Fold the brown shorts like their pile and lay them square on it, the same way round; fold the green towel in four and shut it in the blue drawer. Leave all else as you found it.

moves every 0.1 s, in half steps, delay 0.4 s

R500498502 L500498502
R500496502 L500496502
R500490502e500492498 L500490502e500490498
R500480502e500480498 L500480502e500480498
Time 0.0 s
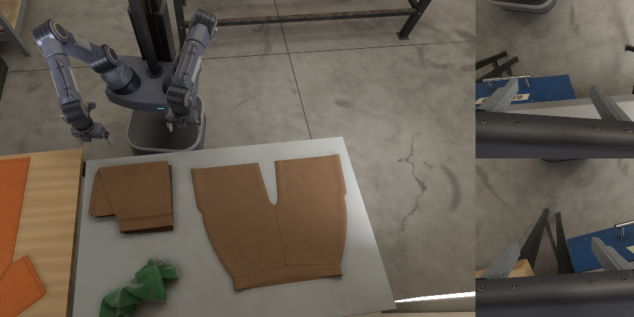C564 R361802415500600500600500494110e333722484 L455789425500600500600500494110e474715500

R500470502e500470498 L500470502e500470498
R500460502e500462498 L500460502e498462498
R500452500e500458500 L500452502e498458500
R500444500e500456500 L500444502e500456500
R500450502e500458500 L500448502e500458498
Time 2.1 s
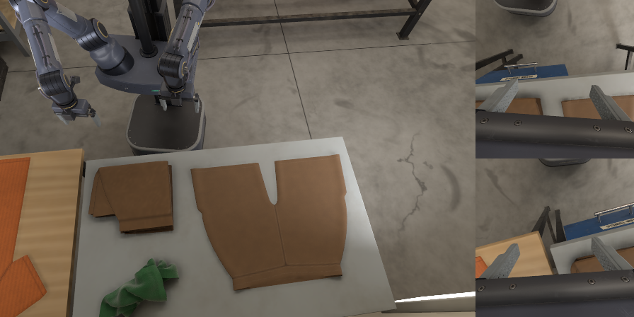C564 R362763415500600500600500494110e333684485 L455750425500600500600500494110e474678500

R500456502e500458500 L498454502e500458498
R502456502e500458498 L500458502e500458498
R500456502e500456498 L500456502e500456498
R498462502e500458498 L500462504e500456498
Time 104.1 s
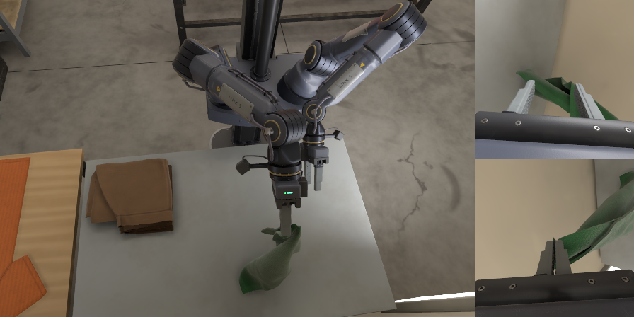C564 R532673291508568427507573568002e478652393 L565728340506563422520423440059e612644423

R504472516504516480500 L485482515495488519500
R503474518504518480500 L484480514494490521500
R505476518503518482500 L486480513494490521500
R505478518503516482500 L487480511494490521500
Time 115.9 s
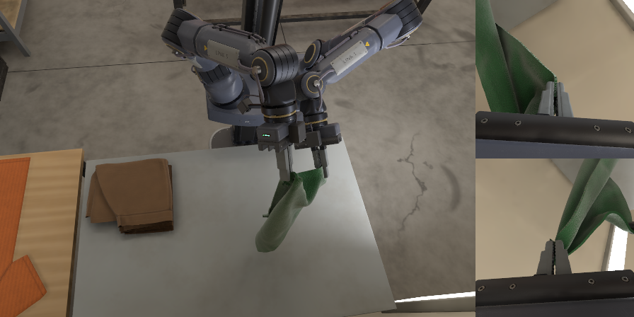C564 R530655315519574435557545569002e471643407 L562686330523554419584447488003e609641426

R486508504498474516500 L508480517518512487500
R488508505498474516500 L508480517518512487500
R488508505496474515500 L508480517516512488500e507504498
R486510504496474515500 L508478517516512488500
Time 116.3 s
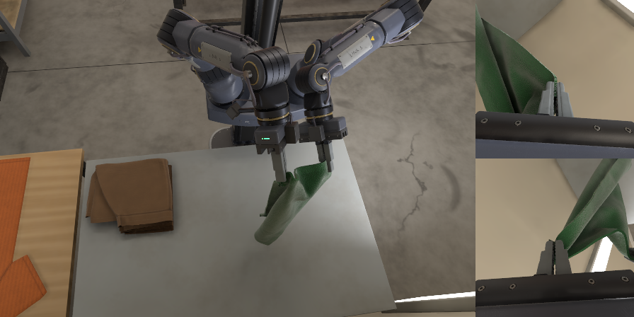C564 R528657316522575437538552576002e468643407 L564683333524560423576439476003e610641428

R486510504498476516500 L510478517516510486500
R486510504498476516500 L508478517518510487500
R486512504498474516500e484510491 L506478516518512487500
R486512504496474515500 L505476518516512486500
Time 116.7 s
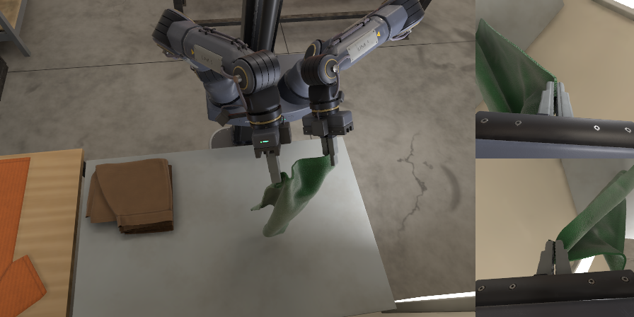C564 R526659316525576440517558580002e465644407 L565679336523567429567436461003e611640429

R486512504496474515500 L505476518516512486500
R486510504496474515500 L505476518516510488500
R486512504498476516500 L505476518516510488500
R486512504498476516500 L503476518516512486500
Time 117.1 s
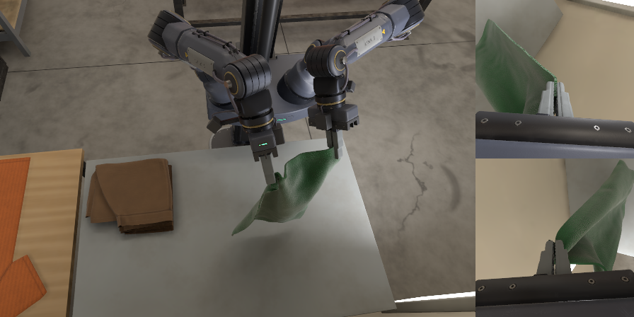C564 R523662316527578443495560580002e462645407 L567674339524573437557436448003e611641428

R488510505499480512500 L502480515513510489500
R491506504497484510500 L502484513510506493500
R495502503
L501496504502502499500
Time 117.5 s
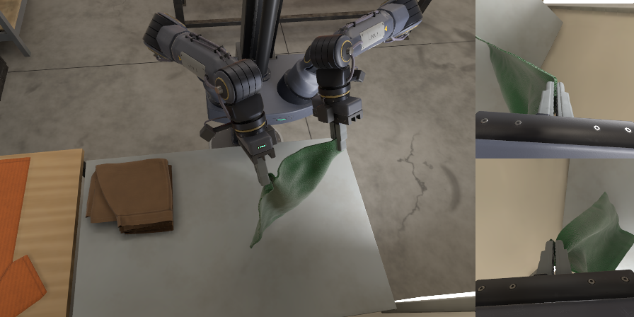C564 R520664317528580446473560575002e459646407 L568669343526578444546438436003e609641427

R501498504
hold
hold
hold
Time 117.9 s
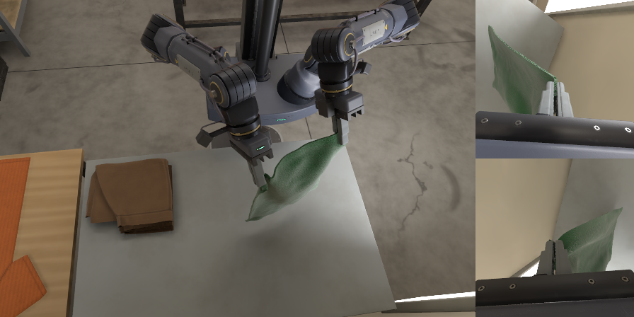C564 R518666317528581448461559571002e458646407 L569666345528581448539441429003e608641426

hold
hold
hold
hold
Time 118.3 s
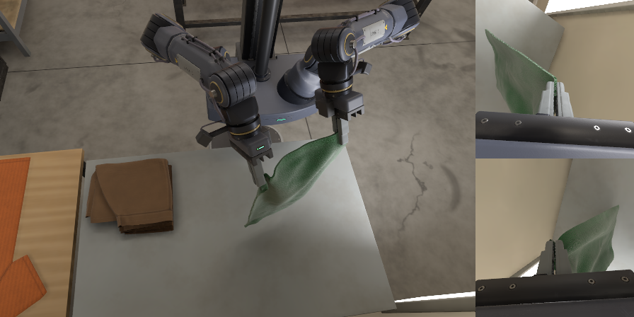C564 R518666317528581448461559571002e458646407 L568666345528581449539441429003e608641426

hold
hold
hold
hold
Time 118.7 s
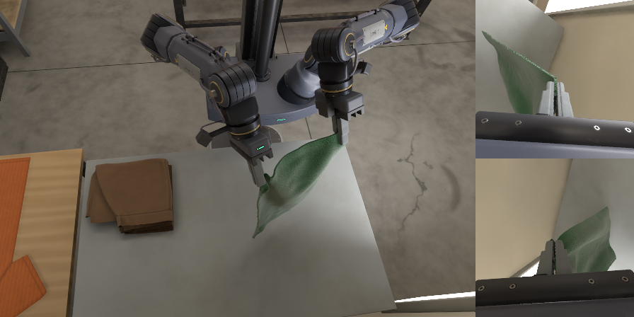C564 R518666317528581448461559571002e458646407 L568666345528581448539441429003e608641426

hold
hold
hold
hold
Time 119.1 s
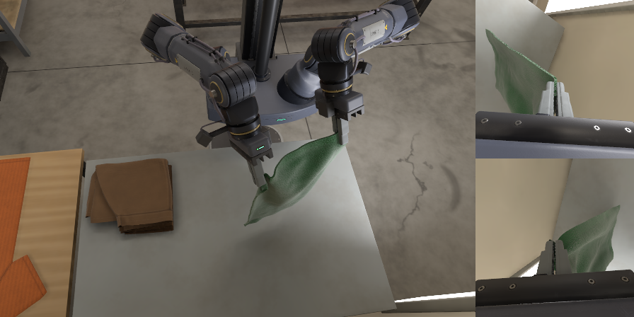C564 R518666317528581448461559571002e458646407 L568666345528581448539441429003e608641426

hold
hold
hold
hold
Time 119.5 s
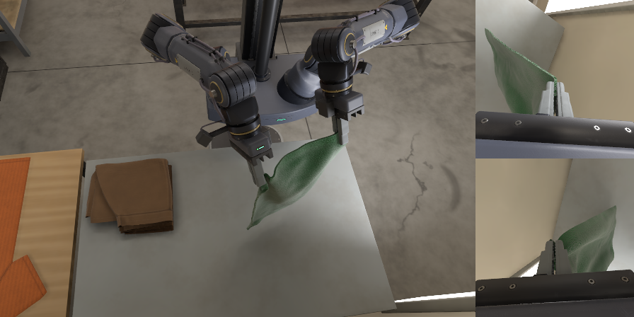C564 R518666317528581448461559571002e458646407 L568666345528581448539441429003e608641426

hold
hold
hold
hold
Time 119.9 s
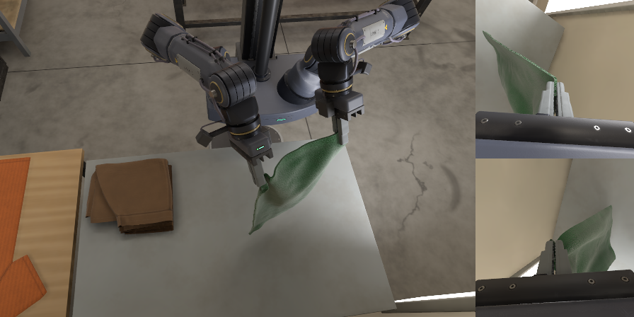C564 R518666317528581448461559571002e458646407 L568666345528581448539441429003e608641426

hold
hold
hold
hold
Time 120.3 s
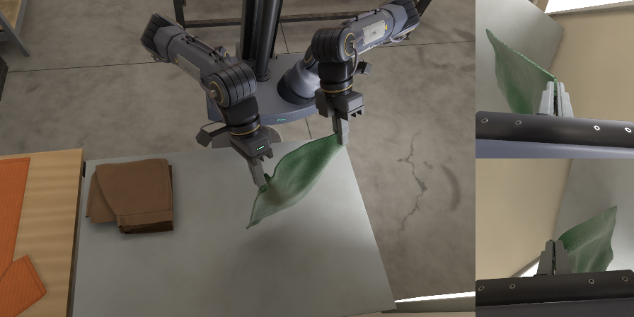C564 R518666317528581448461559571002e458646407 L568666345528581448539441429003e608641426

hold
hold
hold
hold
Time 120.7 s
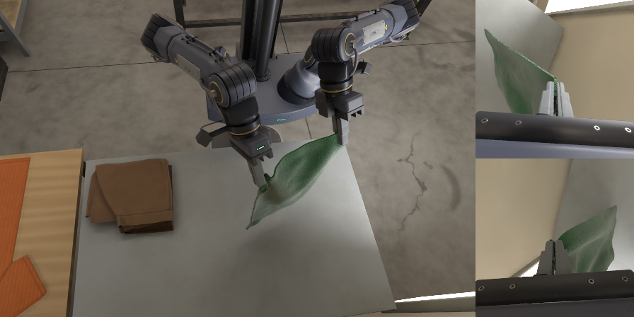C564 R518666317528581448461559571002e458646407 L568666345528581448539441429003e608641426

hold
hold
hold
hold
